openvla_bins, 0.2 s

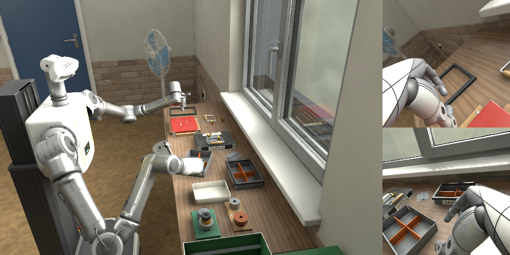R 4 175 1283, -6 32 94, 99 -8 9, 24, tips 14 22 134, 16 79 135, 7 47 80, -11 44 71. L -51 -126 1982, 9 83 55, -15 56 -81, 9, tips 17 -32 122, 18 -69 123, 7 -47 80, -11 -44 71. Base. Camera 837, -4 -90 -44

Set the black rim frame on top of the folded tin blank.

128 128 128 128 128 128 59 128 128 128 128 128 128 128 128 128 128 128 128 126 119 147 117 104 119 23 128 128 128 128 128 128 128 128 128 128 128 128 128 128 128
